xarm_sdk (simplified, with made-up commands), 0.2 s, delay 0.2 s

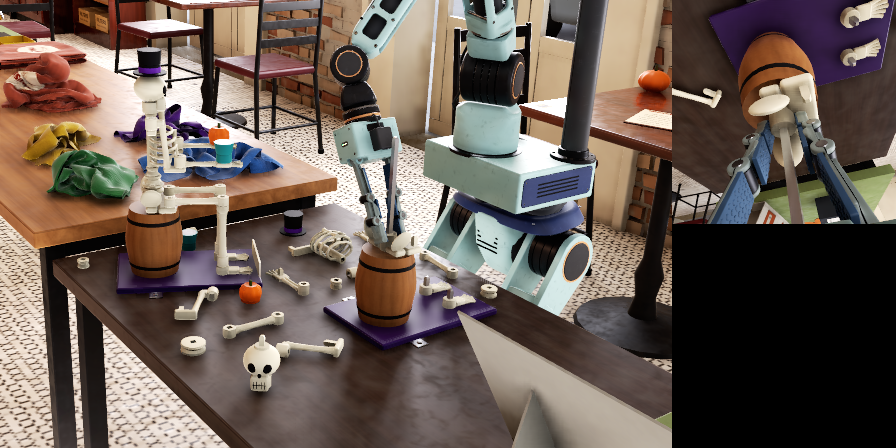R 415 170 174, 1 47 -88, -100 1 -1, 28. Base. Camera 1370 1296 741, -56 -75 -36, -81 59 4
arm.set_servo_cartesian([415.0, 169.5, 173.9, -179.7, 27.8, -90.3])
arm.set_gripper_position(174)
base.move(0.0, 0.0, 0.0)

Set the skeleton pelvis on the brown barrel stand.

arm.set_servo_cartesian([414.9, 166.6, 178.0, -179.7, 27.8, -90.3])
arm.set_gripper_position(221)
base.move(-0.2, 0.2, 0.0)
